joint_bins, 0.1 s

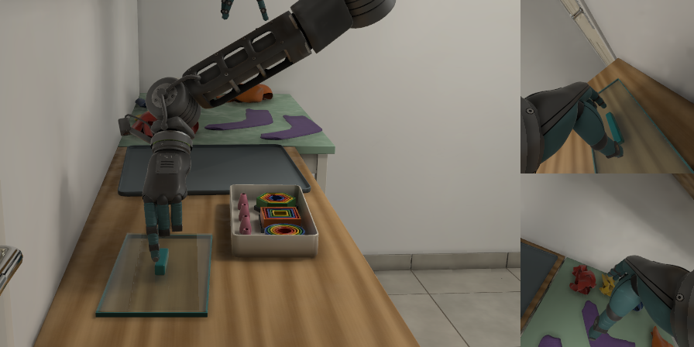R joints 47 86 -62 137 -135 61 -118, 432 -299 349, 1 1 -100, 100 0 1, 96, tips 15 -12 123, 21 106 124, 4 106 125, -13 107 122. L joints 10 58 -32 61 27 -66 110, 377 702 53, 0 0 -100, 19 -98 0, 55, tips 15 1 124, 15 -95 126, 6 -43 74, -10 -40 66. Torso joints 546. Base. Camera 71 1656 447, 15 -95 -27, -99 -16 2

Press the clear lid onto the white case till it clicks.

128 128 128 128 128 128 128 255 128 128 128 128 128 128 128 128 128 128 128 128 128 128 128 128 128 128 128 147 128 128 128 128 128 128 128 128 128 128 128 128 128 128 128 128
